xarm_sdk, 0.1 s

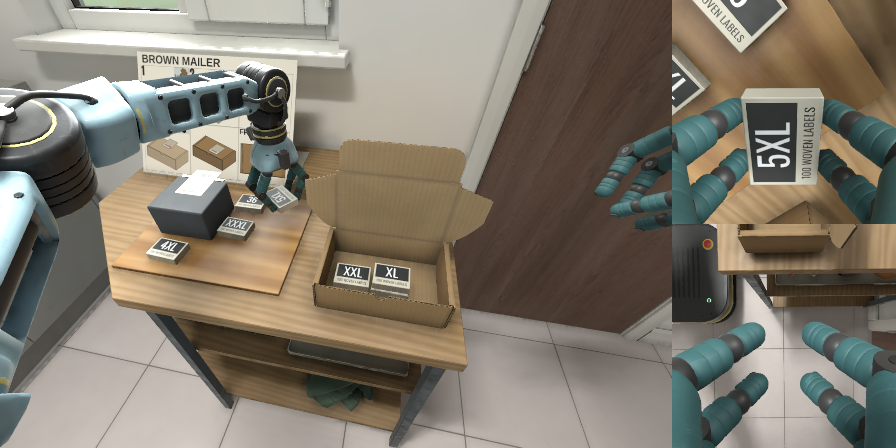R 470 -268 237, 0 39 -92, 100 0 0, 21, tips 19 -19 131, 19 19 131, -19 19 131, -19 -19 131. L 600 230 74, 1 0 -100, 76 -65 1, 40, tips 19 27 131, 19 -29 131, -19 -29 131, -19 28 131. Base. Head 11 43. Camera 135 16 459, 72 15 -68, 20 -98 0
right.set_servo_cartesian([470.0, -267.6, 236.8, 179.9, -23.2, 90.2])
right.set_gripper_position(161)
right.move_thumb(18.6, -18.7, 131.1)
right.move_index(18.6, 18.7, 131.3)
right.move_middle(-18.6, 18.7, 131.2)
right.move_ring(-18.6, -18.6, 131.3)
left.set_servo_cartesian([600.2, 229.9, 73.6, 179.5, -0.6, 49.8])
left.set_gripper_position(306)
left.move_thumb(18.6, 27.3, 130.5)
left.move_index(18.6, -29.2, 130.8)
left.move_middle(-18.6, -28.6, 130.7)
left.move_ring(-18.6, 27.8, 131.0)
base.move(0.0, 0.0, 0.0)
head.move(11.5, 42.9)

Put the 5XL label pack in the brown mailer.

right.set_servo_cartesian([469.8, -267.2, 237.0, 179.9, -23.2, 90.2])
right.set_gripper_position(165)
right.move_index(18.6, 19.0, 131.3)
right.move_middle(-18.6, 19.0, 131.3)
right.move_ring(-18.6, -19.0, 131.4)
left.set_servo_cartesian([558.3, 234.1, 94.1, 179.7, -0.1, 25.3])
left.set_gripper_position(193)
left.move_thumb(18.6, 17.6, 128.3)
left.move_index(18.6, -13.2, 127.3)
left.move_middle(-18.6, -13.6, 127.1)
left.move_ring(-18.6, 12.2, 126.6)
base.move(-0.1, 0.1, 0.0)
